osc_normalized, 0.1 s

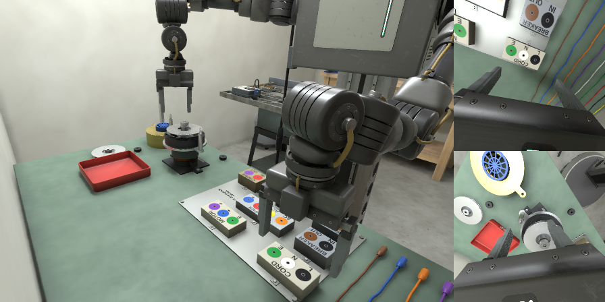R 430 -405 1029, 1 0 -100, -78 62 -1, 71. L 640 153 959, 0 0 -100, 0 100 0, 110. Base. Camera 956 278 1253, -69 -60 -40, -67 74 3

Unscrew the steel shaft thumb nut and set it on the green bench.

[0.033, 0.104, -0.009, -0.004, -0.001, -0.278, -0.30, 0.000, 0.000, 0.000, 0.000, 0.000, 0.000, -1.00, 0.000, 0.000, 0.000]
